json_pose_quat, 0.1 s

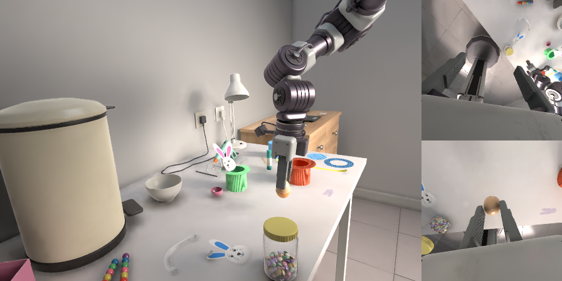R 252 -414 78, 8 -5 -100, -48 -88 0, 31. L 373 -58 500, 0 0 -100, 0 -100 0, 104. Camera 396 190 373, 5 -96 -26, -100 -4 -7
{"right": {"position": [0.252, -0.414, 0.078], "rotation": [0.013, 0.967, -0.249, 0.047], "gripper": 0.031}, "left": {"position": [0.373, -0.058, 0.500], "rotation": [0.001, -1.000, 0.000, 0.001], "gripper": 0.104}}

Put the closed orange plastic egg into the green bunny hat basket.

{"right": {"position": [0.269, -0.438, 0.117], "rotation": [0.025, 0.950, -0.307, 0.055], "gripper": 0.021}}
